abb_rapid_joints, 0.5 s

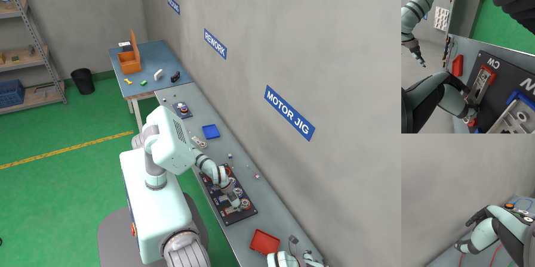R joints 8 56 -8 131 33 -83 145, 490 -333 161, 68 40 -62, 50 -86 0, 23, tips 13 15 104, 13 64 105, 6 36 62. L joints 37 36 -57 121 50 -68 -1, 384 9 25, 45 0 -89, -1 100 0, 14, tips 13 -20 104, 13 -56 105, 6 -38 53. Torso joints 252. Base. Camera -9 -459 1080, 28 66 -70, 92 -39 0
T_ROB_R: MoveAbsJ [7.6,56.3,-8.5,130.6,33.4,-82.5,145.0], vmax, fine, tool0;
T_ROB_R: g_MoveTo 22.7;
T_ROB_R: Set_thumb [12.6,14.8,104.1];
T_ROB_R: Set_index [12.9,63.9,105.1];
T_ROB_R: Set_middle [5.7,36.3,62.3];
T_ROB_L: MoveAbsJ [37.4,36.2,-57.2,120.5,50.2,-67.6,-1.4], vmax, fine, tool0;
T_ROB_L: g_MoveTo 13.7;
T_ROB_L: Set_thumb [12.8,-20.5,104.4];
T_ROB_L: Set_index [12.9,-55.7,105.0];
T_ROB_L: Set_middle [5.5,-37.9,52.8];
Set_torso [252.0];
Set_base [0.0,0.0,0.0];

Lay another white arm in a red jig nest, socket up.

T_ROB_R: g_MoveTo 22.6;
T_ROB_R: Set_thumb [12.6,14.6,104.1];
T_ROB_R: Set_index [13.0,63.2,105.1];
T_ROB_R: Set_middle [5.7,36.3,62.4];
T_ROB_L: MoveAbsJ [37.1,36.3,-57.2,120.5,49.6,-67.1,-1.7], vmax, fine, tool0;
T_ROB_L: g_MoveTo 18.9;
T_ROB_L: Set_thumb [12.4,-16.5,104.5];
T_ROB_L: Set_index [12.8,-59.9,105.4];
